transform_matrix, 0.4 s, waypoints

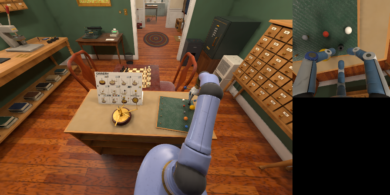R 625 -222 78, 0 1 -100, 70 -72 -1, 35, tips 0 -26 146, 22 12 146, -22 13 146. Base. Camera 19 155 741, 68 4 -74, 6 -100 0
matrix: 0.718 0.696 -0.003 0.625 0.696 -0.718 0.012 -0.222 0.006 -0.011 -1.000 0.078; gripper: 0.035; thumb: 0.000 -0.026 0.146; index: 0.022 0.012 0.146; middle: -0.022 0.013 0.146
base: 0.000 0.000 0.000

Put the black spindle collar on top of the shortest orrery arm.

matrix: 0.719 0.695 -0.003 0.624 0.695 -0.718 0.012 -0.221 0.006 -0.010 -1.000 0.027; thumb: 0.000 -0.026 0.147; index: 0.021 0.012 0.147
